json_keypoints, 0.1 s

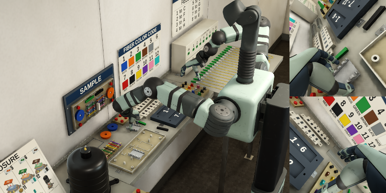R 429 -291 178, 0 1 -100, 100 0 0, 81, tips 13 -10 103, 18 89 104, 3 90 105, -11 90 102. L 574 38 18, 0 0 -100, -12 99 0, 36, tips 12 -6 104, 12 -72 105, 5 -36 62, -8 -34 55. Base. Camera -364 1410 1194, 46 -72 -52, -85 -52 -2
{"right": {"points": [428.8, -291.4, 297.7, 378.5, -290.7, 177.7, 479.1, -290.6, 177.6], "thumb": [12.5, -10.3, 103.3], "index": [17.8, 89.0, 104.3], "middle": [3.3, 89.6, 105.3], "ring": [-10.6, 89.9, 102.2]}, "left": {"points": [573.4, 38.6, 137.7, 570.2, 66.2, 17.7, 577.0, 10.8, 17.7], "thumb": [12.0, -5.9, 104.5], "index": [12.5, -72.4, 105.2], "middle": [5.5, -36.4, 62.1], "ring": [-8.3, -33.6, 55.3]}, "base": [0.0, 0.0, 0.000]}

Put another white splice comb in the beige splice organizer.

{"right": {"points": [428.5, -291.5, 297.6, 378.2, -290.9, 177.6, 478.8, -290.7, 177.6]}, "left": {"points": [573.1, 38.4, 133.9, 569.9, 66.1, 13.9, 576.7, 10.6, 13.9], "thumb": [12.2, -5.6, 104.5], "index": [12.5, -72.5, 105.2], "middle": [5.5, -36.2, 61.3]}}
